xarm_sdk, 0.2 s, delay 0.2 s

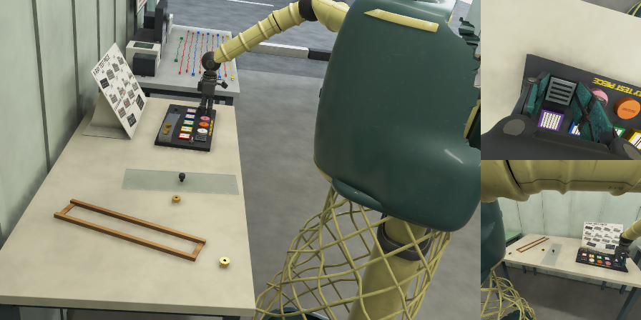R 813 -470 38, 0 0 -100, -43 90 0, 52. Base. Camera -65 1193 835, 33 -81 -48, -89 -44 13
arm.set_servo_cartesian([812.6, -469.8, 37.7, 180.0, -0.1, -154.5])
arm.set_gripper_position(392)
base.move(0.0, 0.0, 0.0)

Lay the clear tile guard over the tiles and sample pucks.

arm.set_servo_cartesian([806.3, -452.4, 72.4, 179.9, -0.1, -151.5])
base.move(-0.1, 0.0, 0.0)
